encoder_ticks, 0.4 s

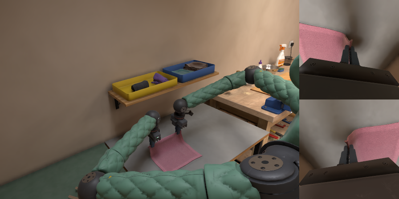R joints 92 33 -106 106 79 -73 -13, 757 -56 86, 13 0 -99, -99 3 -13, 4. L joints 71 43 -79 109 69 -88 -28, 758 153 85, 13 -1 -99, 99 -3 13, 4. Torso joints 653. Camera -49 678 856, 75 -50 -43, -57 -82 -6
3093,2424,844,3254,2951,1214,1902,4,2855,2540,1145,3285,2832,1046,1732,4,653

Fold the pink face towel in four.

3110,2446,830,3360,2815,1212,2019,4,2845,2582,1144,3395,2724,1073,1802,5,653
